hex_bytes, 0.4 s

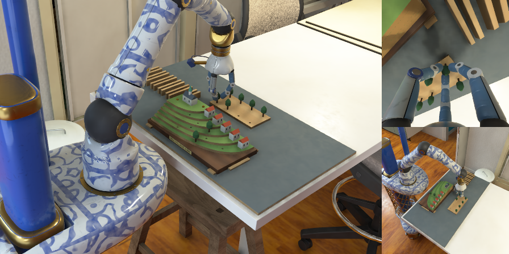R 118 814 1418, 1 100 1, 45 -1 89, 14, tips 0 -14 147, 13 8 147, -14 8 147. Base. Camera 864, 2 55 83, 100 -4 0

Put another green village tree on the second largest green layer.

7D678D553800800800FFF800800800800800800800800800800800800
